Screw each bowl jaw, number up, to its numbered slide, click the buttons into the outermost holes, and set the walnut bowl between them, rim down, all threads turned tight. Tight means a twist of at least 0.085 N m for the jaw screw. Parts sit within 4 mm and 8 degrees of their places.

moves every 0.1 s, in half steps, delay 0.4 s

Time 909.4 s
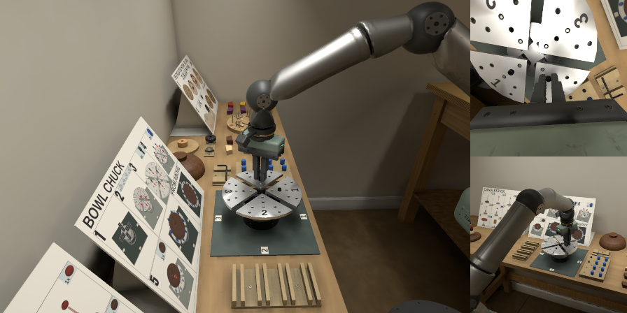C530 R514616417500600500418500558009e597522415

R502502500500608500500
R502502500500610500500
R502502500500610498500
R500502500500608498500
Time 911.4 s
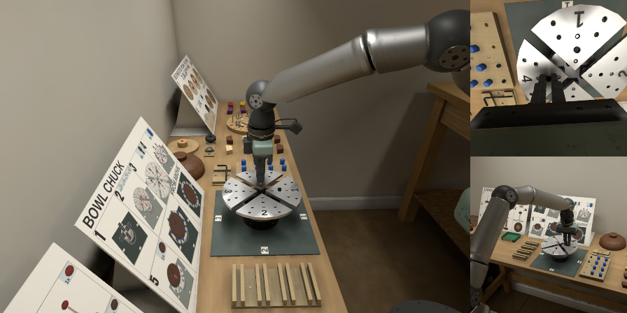C530 R514616417500600500495500400009e590523383

hold
hold
hold
R500500500500454500500
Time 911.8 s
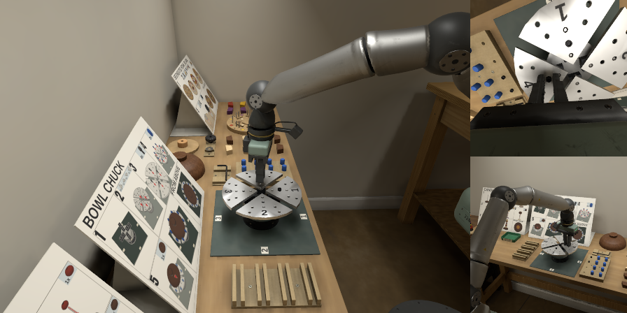C530 R514616417500600500477500403014e590524381

R500500500500408500500
R500500502500392500500
R500500500500390500500
R500500500500392500500
R500500500500392500500
R500500500500392500500
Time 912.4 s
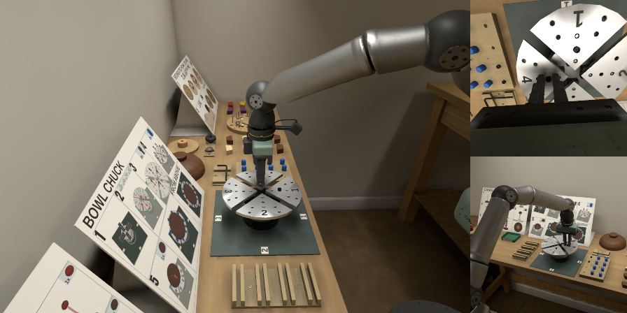C530 R514616417500600500512500401014e590523384

R500500500498392500500
R500500500498392500500
R500500500500390500500
R500500500500390500500
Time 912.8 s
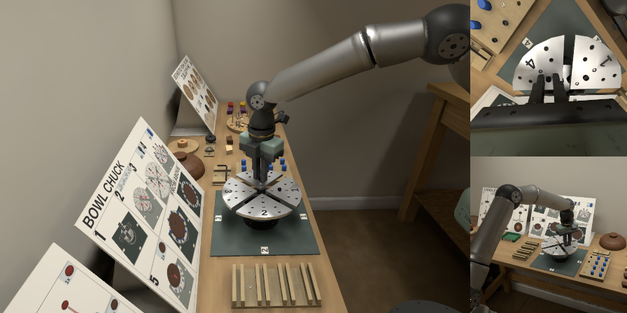C530 R514616417500600500582500442014e592521390

R500500500500392500500
R500500500500392500500
R500500500500392500500e508500536
R500500500500392500500
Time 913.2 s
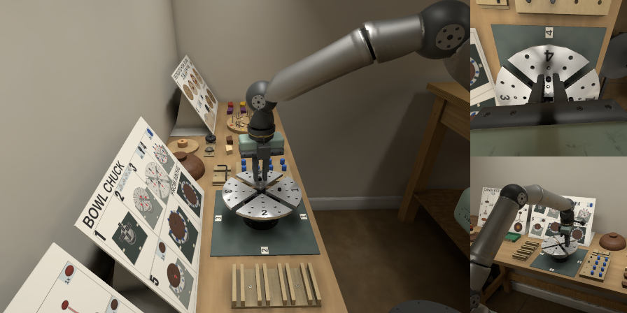C530 R514616417500600500597500522014e593520396

R500500500500392500500
R500500498500392500500
R500502500500392500500
R500500502500392500500
